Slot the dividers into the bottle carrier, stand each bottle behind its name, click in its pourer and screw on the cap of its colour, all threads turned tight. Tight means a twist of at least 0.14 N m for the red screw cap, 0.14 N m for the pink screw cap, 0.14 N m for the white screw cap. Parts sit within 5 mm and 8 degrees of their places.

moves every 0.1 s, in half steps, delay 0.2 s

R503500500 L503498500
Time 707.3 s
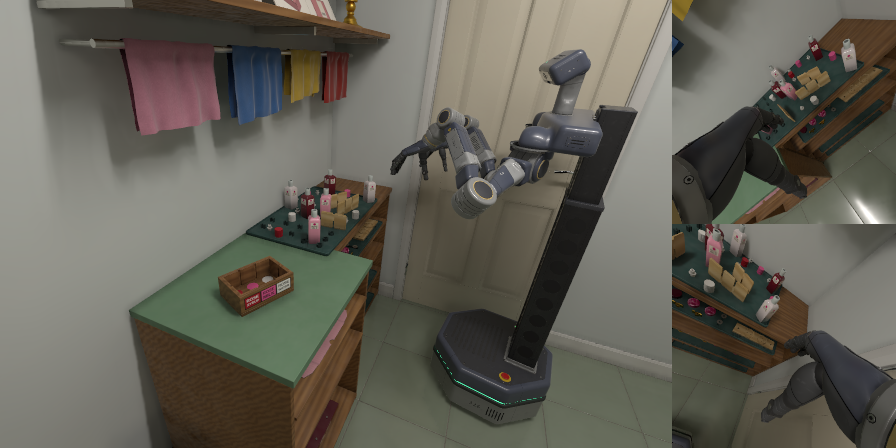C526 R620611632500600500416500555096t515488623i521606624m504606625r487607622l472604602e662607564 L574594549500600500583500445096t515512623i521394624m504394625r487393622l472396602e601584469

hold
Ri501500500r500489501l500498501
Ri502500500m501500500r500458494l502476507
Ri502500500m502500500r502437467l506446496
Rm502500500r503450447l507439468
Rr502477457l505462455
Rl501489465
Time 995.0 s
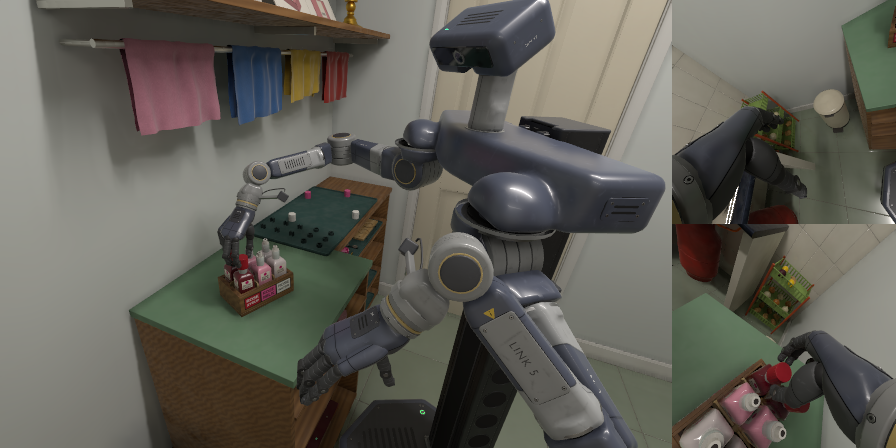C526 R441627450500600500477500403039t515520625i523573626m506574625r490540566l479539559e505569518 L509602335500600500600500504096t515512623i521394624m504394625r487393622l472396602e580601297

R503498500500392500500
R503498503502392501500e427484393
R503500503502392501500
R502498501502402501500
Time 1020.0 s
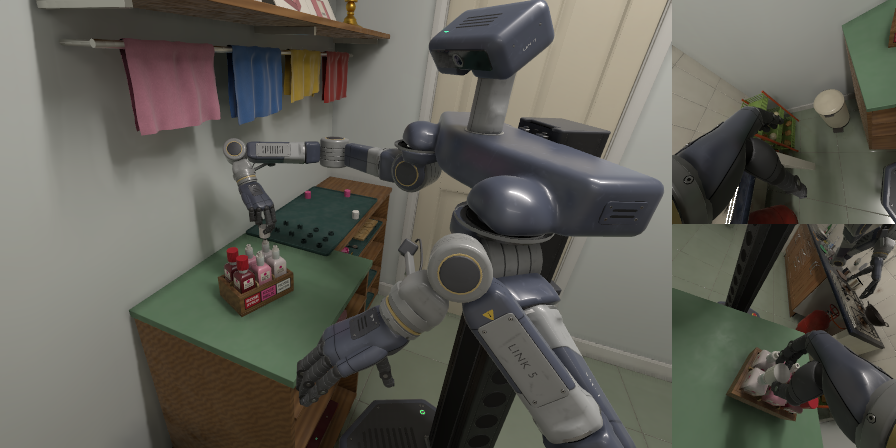C526 R451619479500600500568500426023t515526624i524564626m507564625r490543555l478542551e503568515 L508603335500600500600500504096t515512623i521394624m504394625r487393622l472396602e580601296

hold
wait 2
R503504497
R504510495
R503514497
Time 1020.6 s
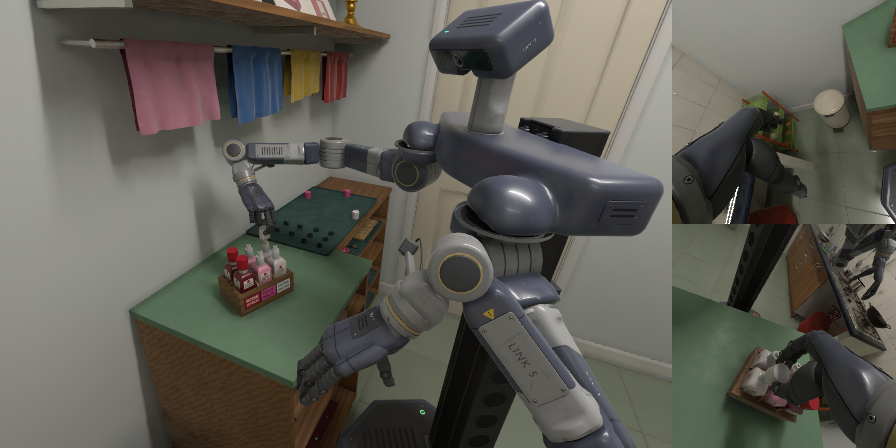C526 R451619479500600500568500426023t515526624i524564626m507564625r490543555l478542551e503568515 L508603335500600500600500504096t515512623i521394624m504394625r487393622l472396602e580601296

R501516498
R503516500
R503514500
R502514501
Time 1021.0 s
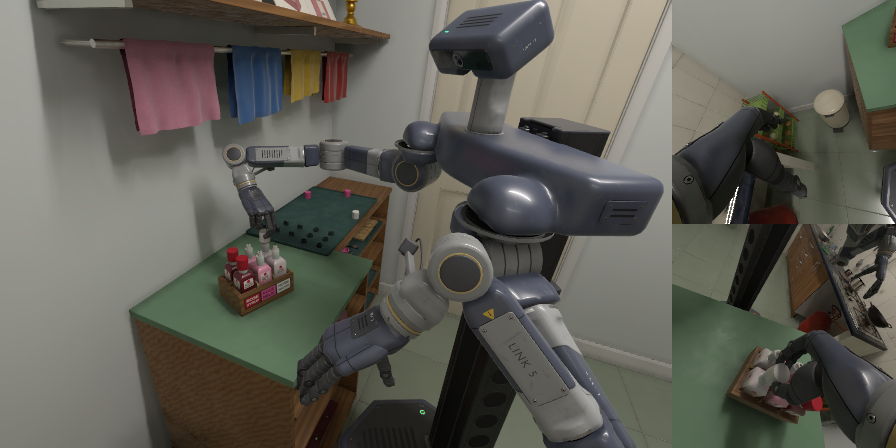C526 R451622478500600500568500426023t515526624i524564626m507564625r490543555l478542551e503570515 L508603335500600500600500504096t515512623i521394624m504394625r487393622l472396602e580601296

R502514501
R503512500
R503508500
R503504500
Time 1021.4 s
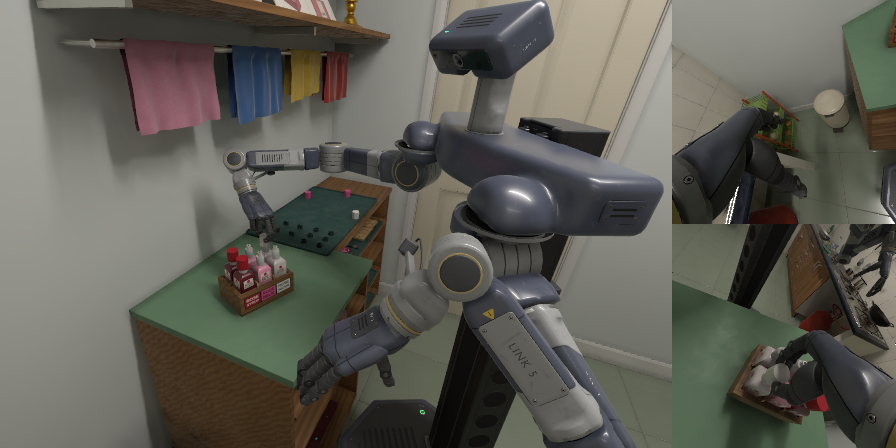C526 R451626478500600500568500426023t515526624i524564626m507564625r490543555l478542551e503572515 L508603335500600500600500504096t515512623i521394624m504394625r487393622l472396602e580601296

hold
Rt504527491
hold
R502502501500506500500
R502502501500542500500e530504527
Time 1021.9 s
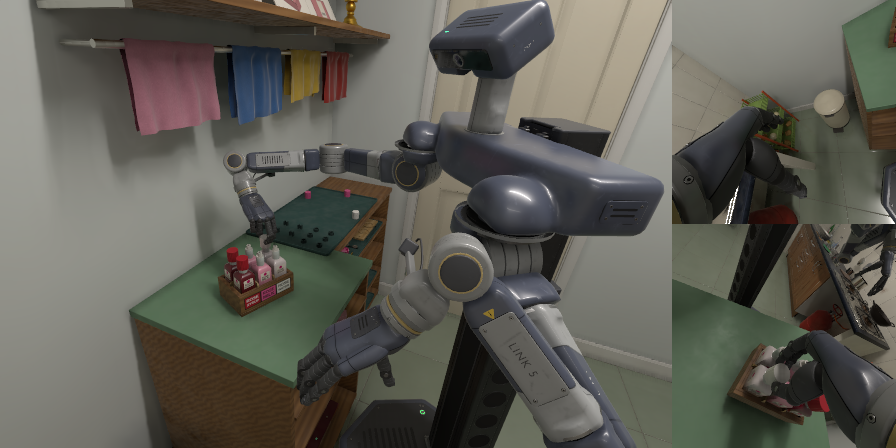C526 R451626478500600500568500426023t515526625i524564626m507564625r490543555l478542551e503572515 L509603335500600500600500504096t515512623i521394624m504394625r487393622l472396602e580601296

R503502500500580500500
R503502500499596502500e579520558
R502502501499598502500
R503502500500600500500e588514548
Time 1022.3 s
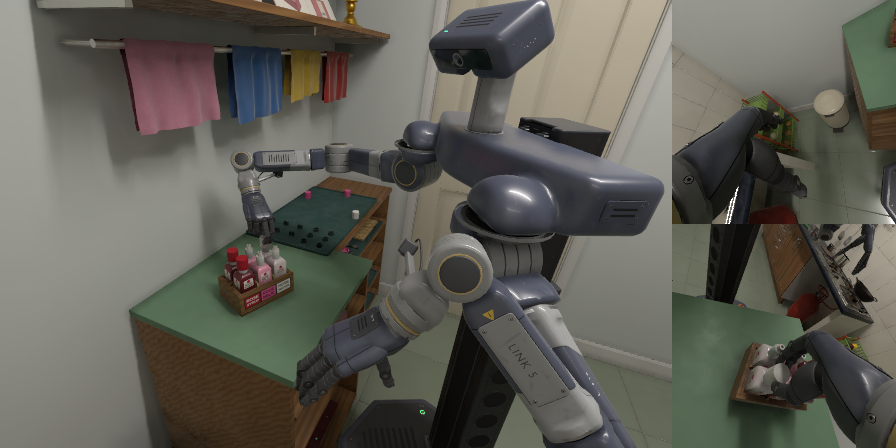C526 R451626478500600500534500406023t515526624i524564626m507564625r490543555l478542551e514575524 L508603335500600500600500504096t515512623i521394624m504394625r487393622l472396602e580601296

R503502500500600500500
R503502500499598502500e578488534
R503502500499596502500
R503502500500586500500
